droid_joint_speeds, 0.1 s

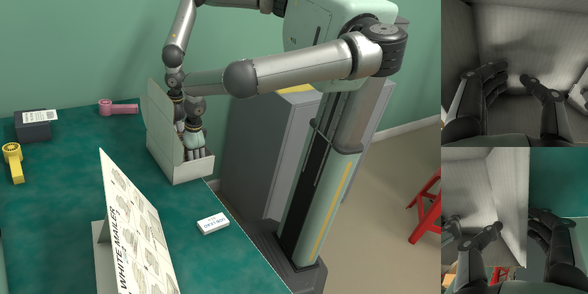R joints 86 40 -123 101 -53 -8 -133, 460 -220 843, -1 5 -100, 21 -98 -5, 43, tips 0 -30 144, 23 31 147, 0 31 146, -23 31 146. L joints 77 -6 -116 76 -63 -7 -85, 436 -73 820, 0 1 -100, 19 -98 -1, 19, tips 0 18 144, 23 -19 146, 0 -19 146, -23 -20 146. Torso joints 840. Base. Camera 771 906 1622, -34 -75 -57, -93 34 12

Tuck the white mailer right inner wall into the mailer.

[-0.03, -0.09, -0.02, -0.05, -0.05, -0.09, 0.07, 0.71, 0.000, 0.010, 0.000, 0.000, 0.000, 0.000, 0.000, 0.000, 0.000, 0.000, -0.009, 0.000, 0.00, 0.00, 0.00, 0.00, 0.00, 0.00, 0.00, 0.83, 0.000, 0.000, 0.000, 0.000, 0.000, 0.000, 0.000, 0.000, 0.000, 0.000, 0.000, 0.000, 0.000, 0.000, 0.000, 0.00]
